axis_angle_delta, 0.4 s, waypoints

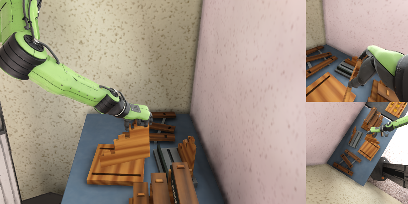R 394 -404 261, 24 31 -92, 96 -23 17, 51, tips 15 0 125, 15 87 126, 6 44 63, -10 43 56. Base. Camera -19 -1207 800, 45 78 -44, 87 -48 4

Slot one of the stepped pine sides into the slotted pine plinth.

position: -2.7 0.5 -4.4; rotation: -0.18 0.19 -0.97 17.2; gripper: 3.6; thumb: 0.1 2.5 0.0; index: 0.2 -2.3 -0.2; middle: 0.0 0.0 0.0; ring: 0.0 0.0 0.0
base: 0.0 0.0 0.0
